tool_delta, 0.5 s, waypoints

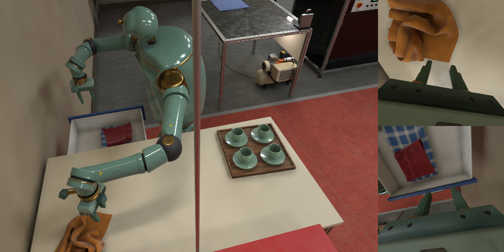R -557 866 1116, 0 100 -1, -97 -1 -22, 48. L -348 893 486, 0 100 0, 16 -1 99, 45. Base. Camera 1774, -2 69 72, 100 2 0

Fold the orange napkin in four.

R500500500500500500501 L501497569500500503500 B500500500
